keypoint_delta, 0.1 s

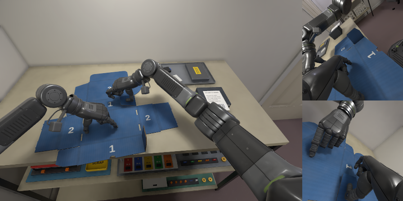R -137 507 478, -24 97 0, -97 -24 1, 32, tips 17 13 108, 16 78 108, 6 44 75, -10 40 66, -22 39 59. L -185 513 326, 1 100 1, -98 1 -22, 70, tips 16 12 122, 15 -101 125, 6 -44 74, -10 -40 67, -21 -39 59. Base. Head -13 42. Camera 527, 1 73 69, 100 -2 0

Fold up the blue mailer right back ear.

R491508500506499501514505501t499501499i500500500m500500500r500500500l500500500 L500513499511499502482501494t497495500i502510502m500500500r500500500l500500500 B500500500
